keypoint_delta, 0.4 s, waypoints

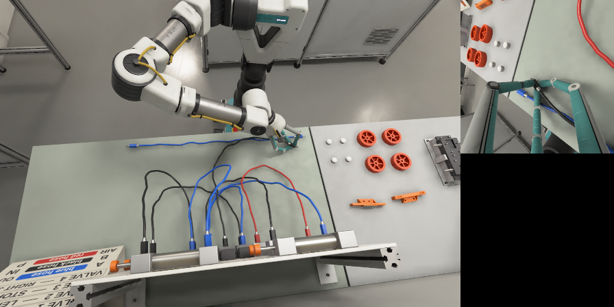R 294 889 404, 61 79 -10, -78 62 13, 10, tips 0 -14 197, 8 5 198, -9 5 198. Base. Camera 904, 6 93 37, 100 -6 0

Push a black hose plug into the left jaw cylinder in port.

R500454501503498498496504500t500514495i473486487m527487487 B500500500
